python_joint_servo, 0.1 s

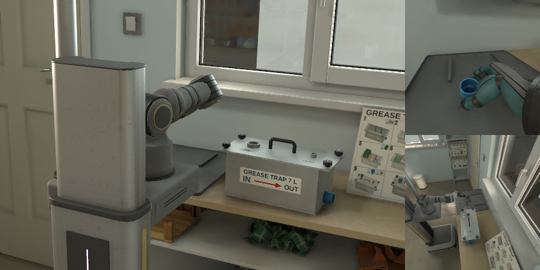R joints 15 82 57 103 -153 61 169, 540 266 48, 37 56 -74, 83 -56 0, 57, tips 13 4 104, 18 74 106, 4 74 105. Torso joints 576. Base. Camera -1167 -706 692, 88 39 -28, 42 -91 3
arm.servo_j([0.270, 1.440, 0.991, 1.790, -2.667, 1.065, 2.947])
arm.gripper.move(0.057)
arm.move_thumb(0.013, 0.004, 0.104)
arm.move_index(0.018, 0.074, 0.106)
arm.move_middle(0.004, 0.074, 0.105)
torso.move(0.576)
base.move(0.000, 0.000, 0.000)

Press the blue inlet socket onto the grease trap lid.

arm.servo_j([0.267, 1.446, 0.987, 1.786, -2.673, 1.066, 2.952])
arm.gripper.move(0.058)
arm.move_thumb(0.013, 0.005, 0.104)
arm.move_middle(0.004, 0.075, 0.105)
